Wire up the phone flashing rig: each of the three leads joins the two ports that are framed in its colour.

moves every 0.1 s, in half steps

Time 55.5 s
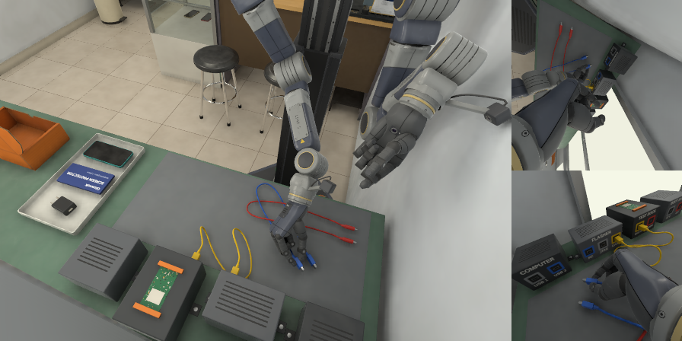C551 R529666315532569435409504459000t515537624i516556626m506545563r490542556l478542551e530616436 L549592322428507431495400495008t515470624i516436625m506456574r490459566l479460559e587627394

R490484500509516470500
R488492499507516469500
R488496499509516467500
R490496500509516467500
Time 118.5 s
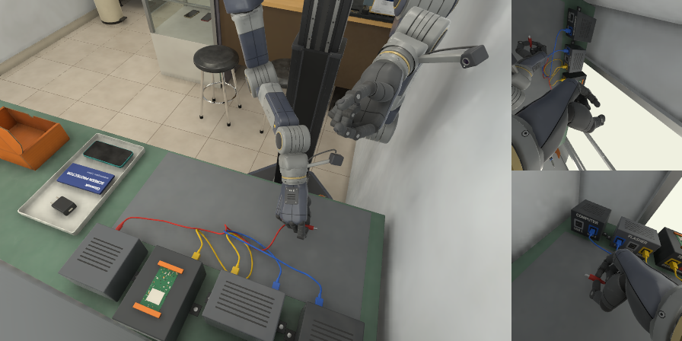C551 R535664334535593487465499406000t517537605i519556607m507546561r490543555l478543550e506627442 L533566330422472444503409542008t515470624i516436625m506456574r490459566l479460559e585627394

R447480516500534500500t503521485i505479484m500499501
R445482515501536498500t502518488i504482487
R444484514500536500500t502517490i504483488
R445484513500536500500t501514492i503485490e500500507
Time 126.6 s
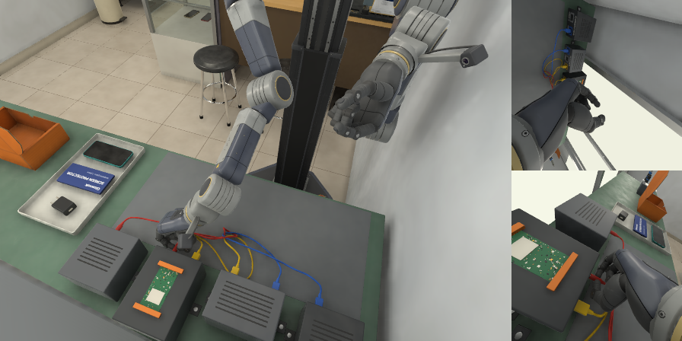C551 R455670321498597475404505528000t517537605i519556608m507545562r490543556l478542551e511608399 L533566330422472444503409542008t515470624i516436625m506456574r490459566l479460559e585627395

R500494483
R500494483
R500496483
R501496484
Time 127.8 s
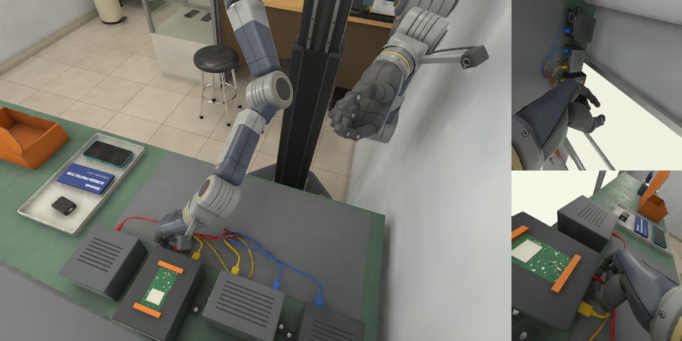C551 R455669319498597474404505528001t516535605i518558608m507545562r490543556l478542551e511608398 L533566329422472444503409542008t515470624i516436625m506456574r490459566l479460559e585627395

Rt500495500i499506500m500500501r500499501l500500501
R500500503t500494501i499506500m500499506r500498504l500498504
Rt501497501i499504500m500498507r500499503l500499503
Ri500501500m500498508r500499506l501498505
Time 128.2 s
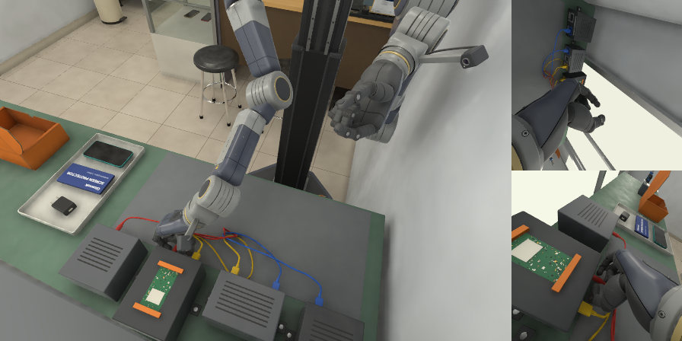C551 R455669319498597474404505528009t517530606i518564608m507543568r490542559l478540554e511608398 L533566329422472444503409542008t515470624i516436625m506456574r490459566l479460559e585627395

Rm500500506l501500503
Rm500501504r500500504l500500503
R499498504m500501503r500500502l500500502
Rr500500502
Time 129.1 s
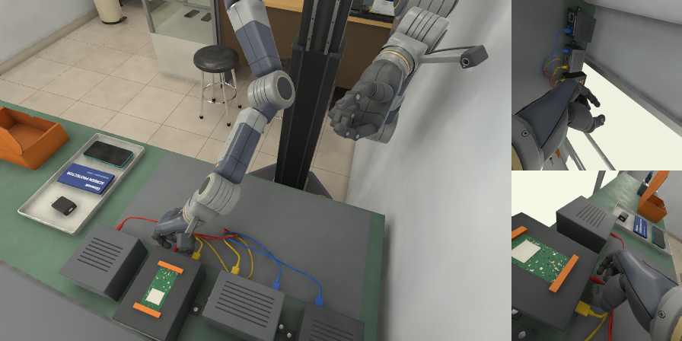C551 R455667320498597475404506528015t517526607i517568608m507544574r490540566l479540559e512608399 L533567329422472444503409542008t515470624i516436625m506456574r490459566l479460559e585627395

R504442529500502500500
R498430545500504500500t499495499i499505499
R491426558500506500500
R484428565500510500500
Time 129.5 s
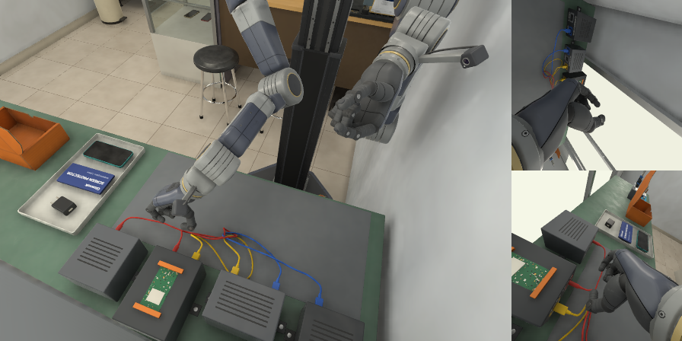C551 R454652331497597474405506531026t516518606i516575607m507544574r490540566l478539560e518609404 L533566330422472444503409542008t515470624i516436625m506456574r490459566l479460559e585627394

R479432568500512500500e520502517
R476432569500510500500e518498513
R475432570500510500500
R475432570502512501500
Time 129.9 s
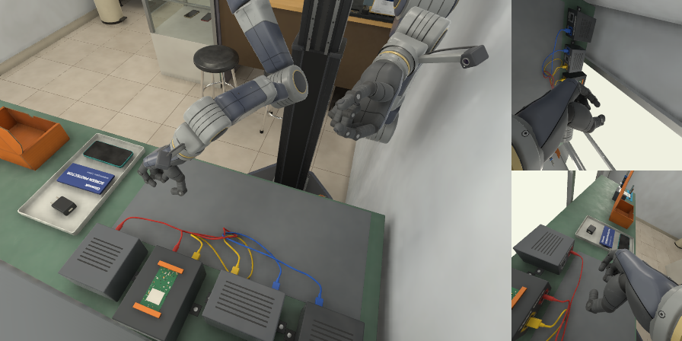C551 R449637346495596474408506539026t516518606i516576607m507544574r490540566l478539560e522610408 L533566329422472444503409542008t515470624i516436625m506456574r490459566l479460559e585627395

R475432570503512500500
R475432568501512498500
R475432568500512500500
R476432569500512500500
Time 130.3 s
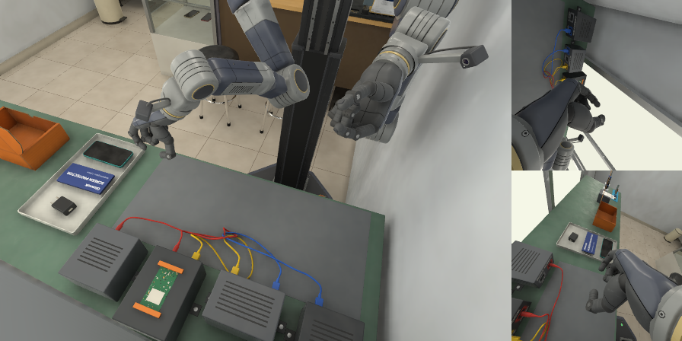C551 R443622361493597475412506547026t516518606i516576607m507544574r490540566l478539560e522609407 L533566329422472444503409542008t515470624i516436625m506456574r490459566l479460559e585627395

R475432570500512500500e500482476
R475432570502512501500e499478470
R477434567502510501500e494476467
R477438564500510500500
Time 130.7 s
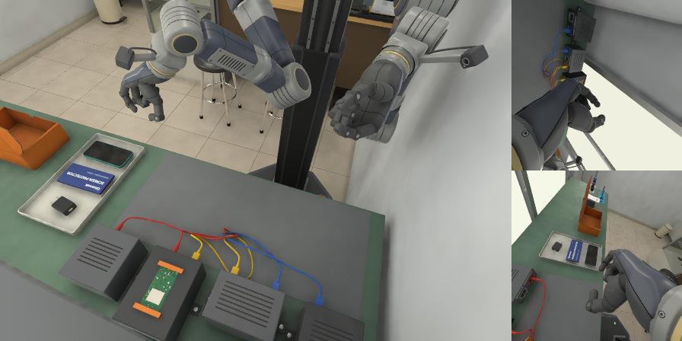C551 R438607375491597476416506554026t516518606i516576607m507544574r490540566l478539560e522604401 L533566330422472444503409542008t515470624i516436625m506456574r490459566l479460559e585627395

R479444558500510500500
R480450552500510500500
R488466538
R495484518
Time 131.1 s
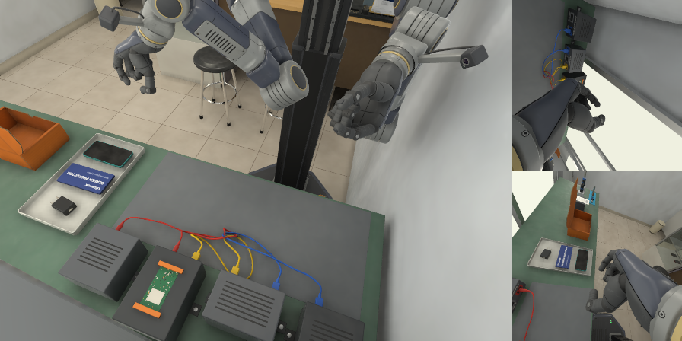C551 R434598385490597476419506559026t516518606i516576607m507544574r490540566l478539560e519599394 L533566330422472444503409542008t515470624i516436625m506456574r490459566l479460559e585627395

R499496504
hold
hold
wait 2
R500500500
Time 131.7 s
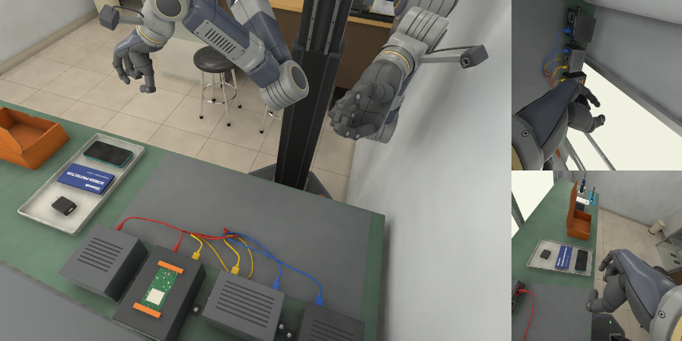C551 R434598385490597476419506559026t516518606i516576607m507544574r490540566l478539560e518599393 L533566330422472444503409542008t515470624i516436625m506456574r490459566l479460559e585627394

hold
hold
hold
hold
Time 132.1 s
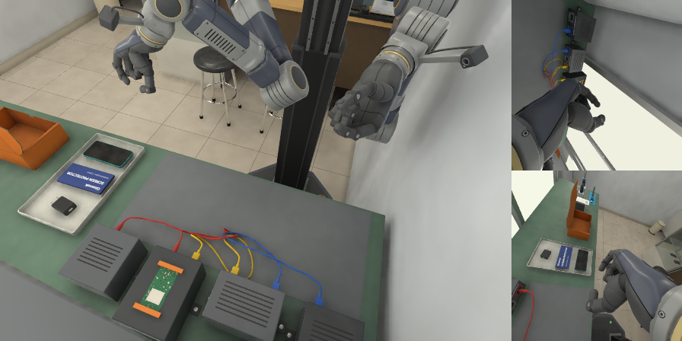C551 R434598385490597476419506559026t516518606i516576607m507544574r490540566l478539560e518599393 L533566330422472444503409542008t515470624i516436625m506456574r490459566l479460559e585627394

hold
hold
hold
hold
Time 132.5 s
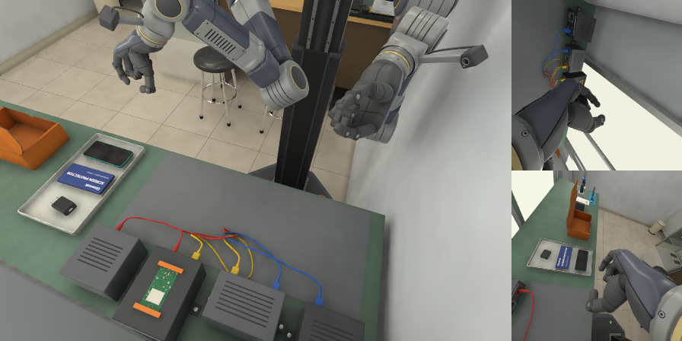C551 R434598385490597476419506559026t516518606i516576607m507544574r490540566l478539560e518599393 L533566330422472444503409542008t515470624i516436625m506456574r490459566l479460559e585627394

done
